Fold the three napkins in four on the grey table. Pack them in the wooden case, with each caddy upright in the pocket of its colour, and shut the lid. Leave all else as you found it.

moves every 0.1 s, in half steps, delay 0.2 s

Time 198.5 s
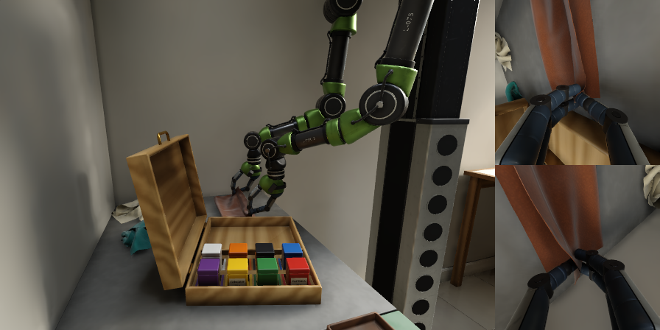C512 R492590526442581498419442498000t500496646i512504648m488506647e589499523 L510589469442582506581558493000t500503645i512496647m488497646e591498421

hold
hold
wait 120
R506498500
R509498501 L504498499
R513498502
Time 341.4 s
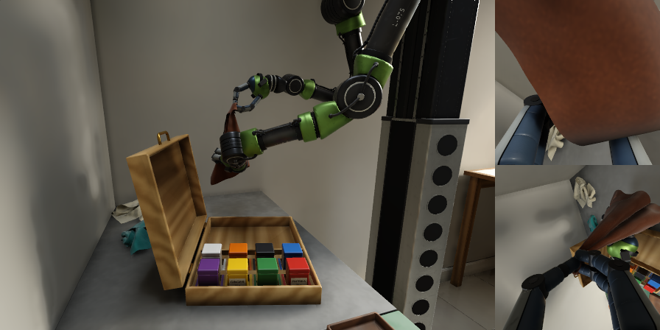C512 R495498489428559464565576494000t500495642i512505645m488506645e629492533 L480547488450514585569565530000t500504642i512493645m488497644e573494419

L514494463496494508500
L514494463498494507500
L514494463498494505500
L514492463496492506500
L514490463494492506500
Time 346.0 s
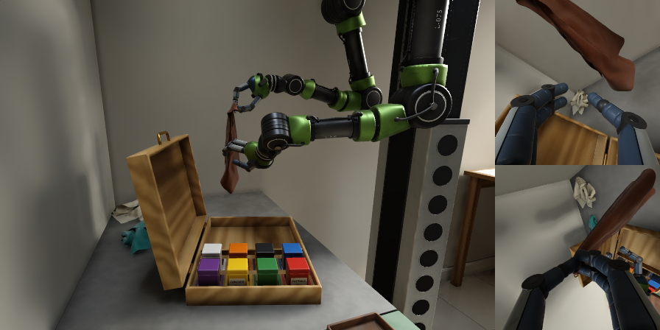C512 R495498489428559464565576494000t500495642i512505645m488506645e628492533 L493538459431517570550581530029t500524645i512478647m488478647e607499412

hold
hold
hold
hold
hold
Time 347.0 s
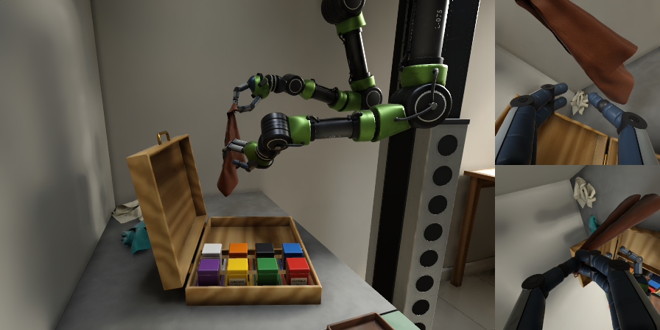C512 R495498489428559464565576494000t500495642i512505645m488506645e628492533 L493538459431517570550581530030t500524645i512477647m488477647e607499412

hold
hold
hold
hold
hold
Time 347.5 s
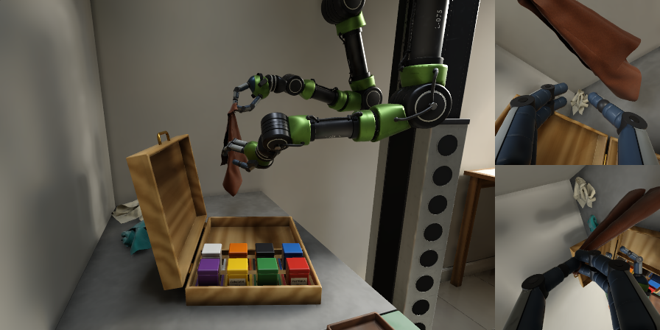C512 R495498489428559464565576494000t500495642i512505645m488506645e628492533 L493538459431517570550581530030t500524645i512477647m488477647e607499412

hold
hold
hold
hold
hold
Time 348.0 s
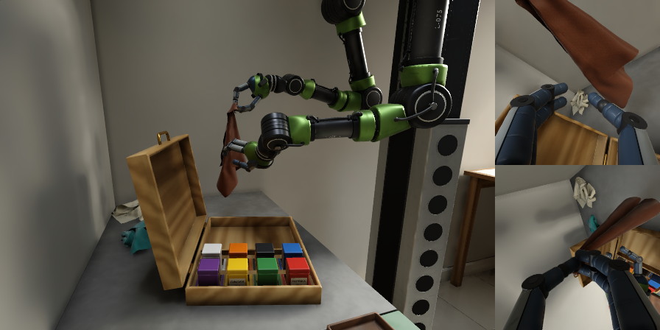C512 R495498489428559464565576494000t500495642i512505645m488506645e628492533 L493538459431517570550581530030t500524645i512477647m488477647e607499412

hold
hold
hold
hold
hold
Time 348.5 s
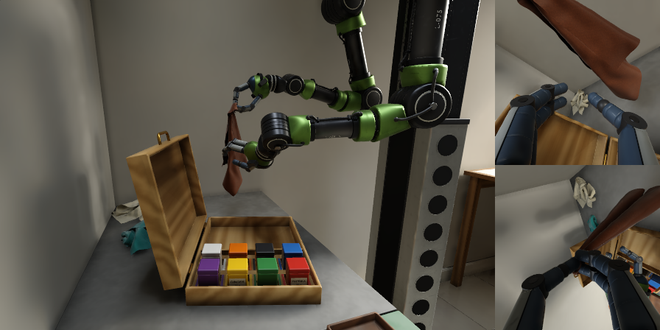C512 R495498489428559464565576494000t500495642i512505645m488506645e628492533 L493538459431517570550581530030t500524645i512477647m488477647e607499412

hold
hold
hold
hold
hold
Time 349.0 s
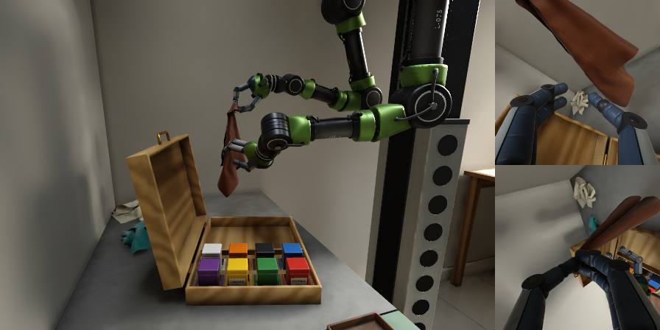C512 R495498489428559464565576494000t500495642i512505645m488506645e628492533 L493538459431517570550581530030t500524645i512477647m488477647e607499412

hold
hold
hold
hold
hold
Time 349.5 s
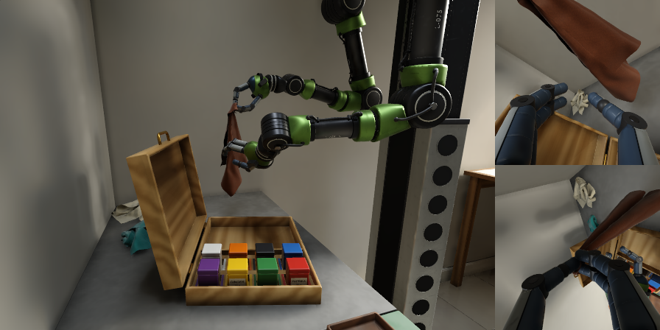C512 R495498489428559464565576494000t500495642i512505645m488506645e628492533 L493538459431517570550581530030t500524645i512477647m488477647e607499412

hold
hold
hold
hold
hold
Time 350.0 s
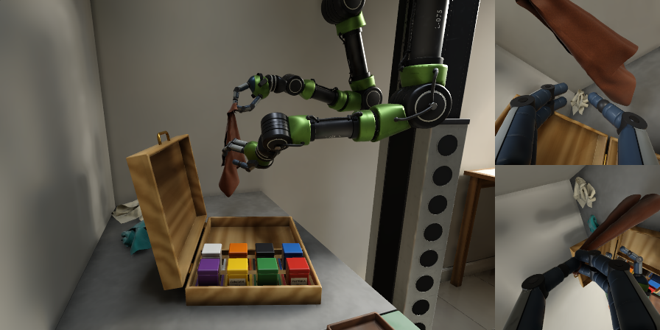C512 R495498489428559464565576494000t500495642i512505645m488506645e628492533 L493538459431517570550581530030t500524645i512477647m488477647e607499412

hold
hold
hold
hold
hold
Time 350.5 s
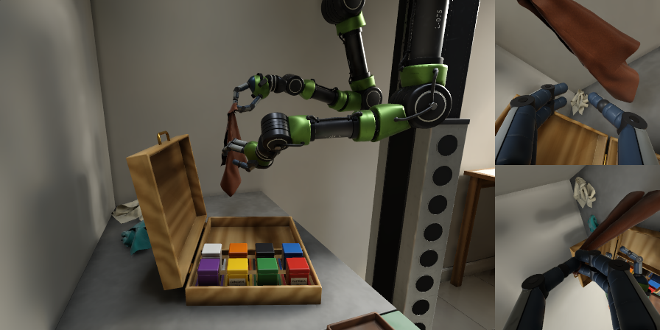C512 R495498489428559464565576494000t500495642i512505645m488506645e628492533 L493538459431517570550581530030t500524645i512477647m488477647e607499412

hold
hold
hold
hold
hold
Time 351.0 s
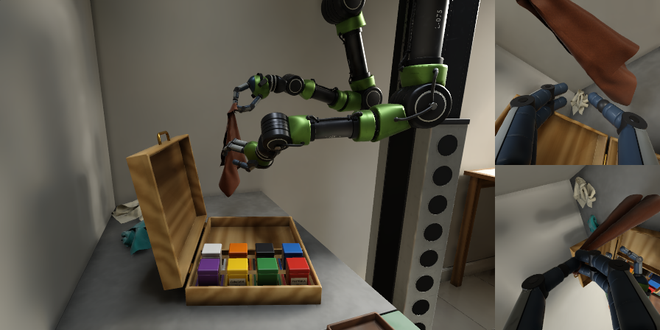C512 R495498489428559464565576494000t500495642i512505645m488506645e628492533 L493538459431517570550581530030t500524645i512477647m488477647e607499412

hold
hold
hold
hold
hold
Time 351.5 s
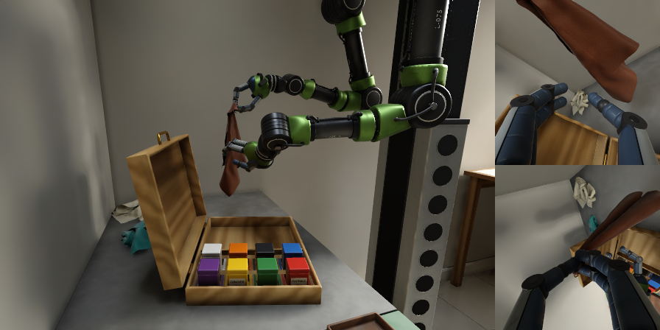C512 R495498489428559464565576494000t500495642i512505645m488506645e628492533 L493538459431517570550581530030t500524645i512477647m488477647e607499412

hold
hold
hold
hold
hold
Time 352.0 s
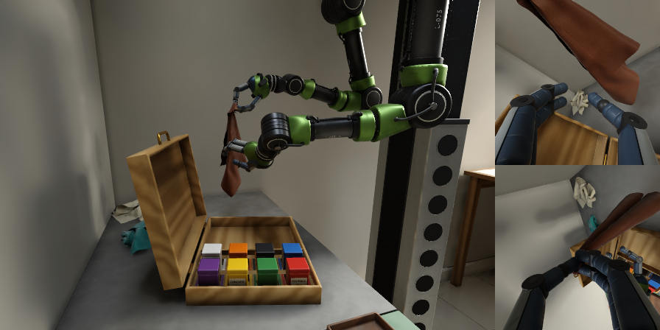C512 R495498489428559464565576494000t500495642i512505645m488506645e628492533 L493538459431517570550581530030t500524645i512477647m488477647e607499412

hold
hold
hold
hold
hold
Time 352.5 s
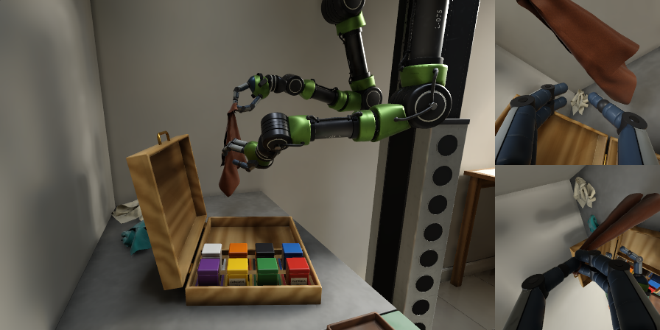C512 R495498489428559464565576494000t500495642i512505645m488506645e628492533 L493538459431517570550581530030t500524645i512477647m488477647e607499412

L503496503499504504500
L501494504497508510500i500499500
L501492508496514518500
L501490508494520525500
L501490510494524530500
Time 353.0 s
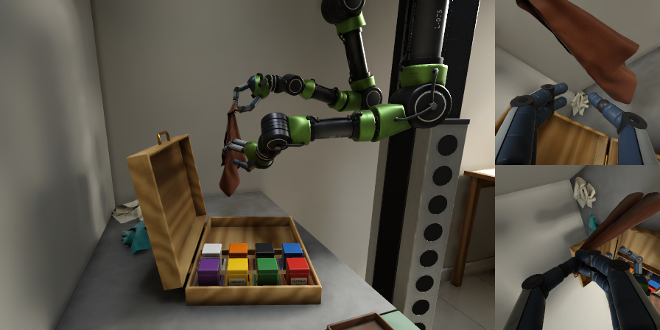C512 R495498489428559464565576494000t500495642i512505645m488506645e628492533 L493538460432516571549582529030t500524645i512477647m488477647e607499412

L501492510494526532500t500501500m500499500
L501492508492526532500
L501494508492526532500
L501494508492526532500
L503496508492526532500i500499500
